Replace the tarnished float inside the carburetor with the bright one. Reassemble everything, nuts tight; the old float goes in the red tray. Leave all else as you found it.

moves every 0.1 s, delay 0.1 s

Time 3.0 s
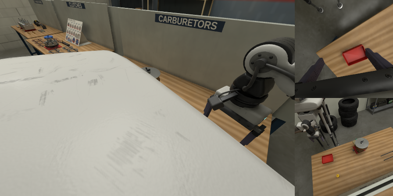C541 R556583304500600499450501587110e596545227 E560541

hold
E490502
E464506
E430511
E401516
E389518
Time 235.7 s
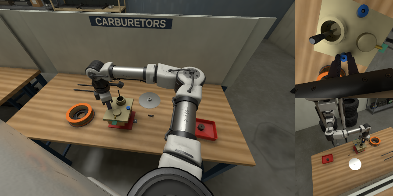C547 R448630355501600500528500404017e534567332 E526547

hold
hold
hold
R500499500500496500500
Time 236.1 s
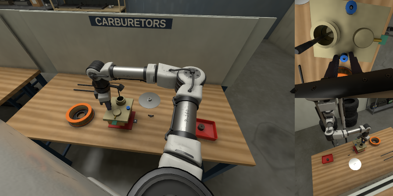C547 R448631356500600500522500403027e534567332 E526547

R500500500500477500500
R500500500500455500500
R500500500501443500500
R500500500501441500500
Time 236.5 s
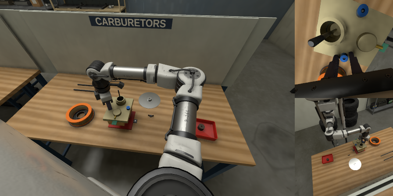C547 R448630356500600500559500420027e534568332 E526547

R500500500501440500500e499508501
R500500500500440500500
R500500500500440500500
R500500500501440500500
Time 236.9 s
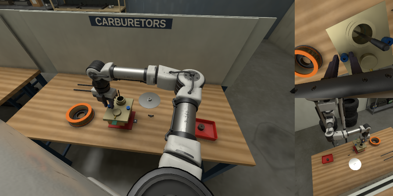C547 R448630356500600499600500490027e535571332 E526547

R500500500501440500500
R500500500501441500500
R500500500501441500500
R500500500501440500500
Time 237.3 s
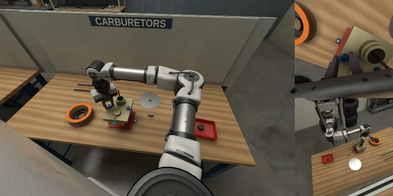C547 R448630356500600500581500559027e535571332 E526547

R500500500500440500500
R500500500500440500500
R500501500500441500500e501505500
R500501500501441500500
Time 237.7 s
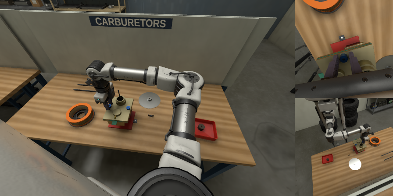C547 R448630356500600500499500600027e535573332 E526547

R500500500501440500500
R500500500501440500500
R500500500501440500500
R500500500500440500500
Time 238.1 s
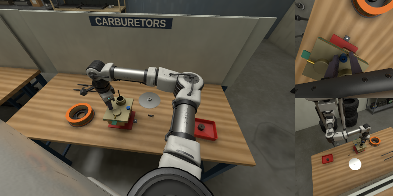C547 R448630356500600500433500574027e535573332 E526547

R500500500500440500500e500504500
R500500500501441500500
R500500500501441500500
R500500501501440499500
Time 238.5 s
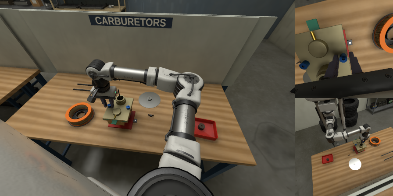C547 R448629356500600500400500499027e535573332 E526547

R500500500500440499500
R500500500500444500500
R500500500500464500500
R500500500500485500500
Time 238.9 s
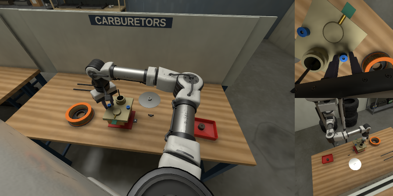C547 R448629356500600500432500426027e534574332 E526547

hold
R500500500
R500500500500500500473
hold
hold
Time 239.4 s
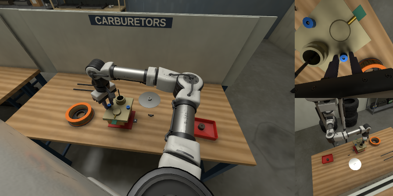C547 R448629356500600500443500418027e534574332 E526547

hold
R500500500500504500500
R500500500500522500500
R500500500500542500500
